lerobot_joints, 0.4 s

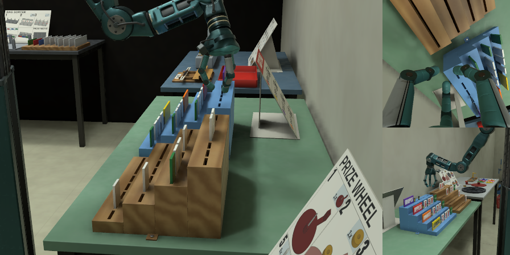R joints 15 26 86 -31 -93 -122, 519 -166 228, 3 7 -100, -18 98 7, 33, tips 0 -25 152, 22 12 152, -22 13 153. Torso joints 844. Base. Camera 143 -1437 519, 21 93 -30, 97 -22 -1
{"j1.pos": 15.0, "j2.pos": 25.7, "j3.pos": 86.5, "j4.pos": -31.4, "j5.pos": -92.6, "j6.pos": -121.6, "grip.pos": 23, "thumb_x.pos": 0.0, "thumb_y.pos": -24.9, "thumb_z.pos": 152.2, "index_x.pos": 21.6, "index_y.pos": 12.4, "index_z.pos": 152.0, "middle_x.pos": -21.7, "middle_y.pos": 12.5, "middle_z.pos": 152.9, "t1.pos": 844.4, "forward.pos": 0.0, "left.pos": 0.0, "turn_left.pos": 0.0}

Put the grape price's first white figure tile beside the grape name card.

{"j1.pos": 26.4, "j2.pos": 25.6, "j3.pos": 85.8, "j4.pos": -30.3, "j5.pos": -85.8, "j6.pos": -131.4, "grip.pos": 23, "thumb_x.pos": 0.0, "thumb_y.pos": -25.0, "thumb_z.pos": 152.2, "index_x.pos": 21.7, "index_y.pos": 12.4, "index_z.pos": 152.0, "middle_x.pos": -21.9, "middle_y.pos": 12.4, "middle_z.pos": 152.9, "t1.pos": 844.4, "forward.pos": 0.0, "left.pos": 0.0, "turn_left.pos": 0.0}
